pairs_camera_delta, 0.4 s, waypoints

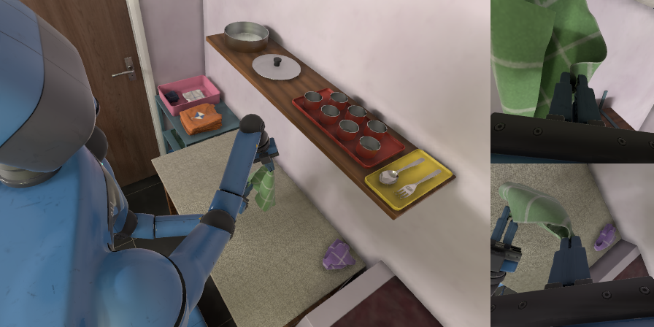R 93 10 1038, 32 56 76, 94 -30 -18, 2. L 14 97 1182, 55 -55 63, -83 -46 32, 9. Base. Camera 1147, 7 -66 -75

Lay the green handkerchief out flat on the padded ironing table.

R: position x=+13 y=+19 z=-11 rotation rx=+0.9 ry=-2.5 rz=-4.8 grip=-1 | L: position x=+0 y=-10 z=-8 rotation rx=+2.3 ry=-1.0 rz=+14.7 grip=-4 | base forward=+0 left=+0 turn_left=+0.0
